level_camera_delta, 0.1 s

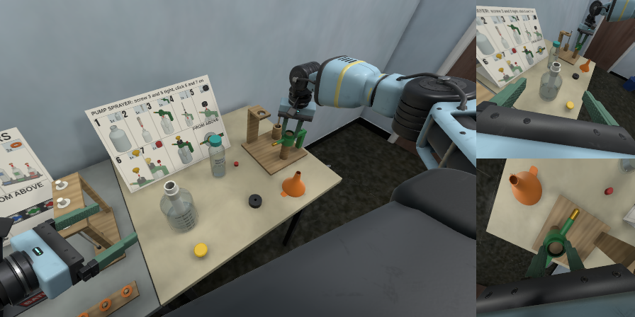R 187 485 573, -4 100 -2, -97 -3 23, 35. L -251 386 179, 49 41 77, 85 -1 -53, 110. Base. Head -24 47. Camera 1386, 0 74 68, 100 0 0

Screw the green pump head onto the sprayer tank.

R501500500500500500490 L500500500 B500500500 E500500
